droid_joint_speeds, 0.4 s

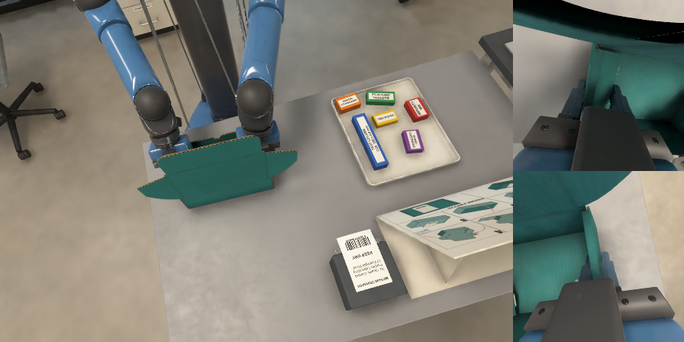R joints -18 -7 90 -10 -54 21, 477 -120 29, 50 1 -86, 2 -100 0, 13. L joints -18 4 84 1 -80 20, 469 84 36, 13 -6 -99, 3 -100 7, 44. Torso joints 798. Base. Camera 862 73 805, -43 0 -90, 19 98 -10

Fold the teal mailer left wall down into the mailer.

[0.00, 0.00, 0.00, 0.00, 0.00, 0.00, 0.96, -0.16, -0.16, 0.09, -0.33, 0.37, 0.20, 0.73, 0.000, 0.000, 0.000, 0.000]
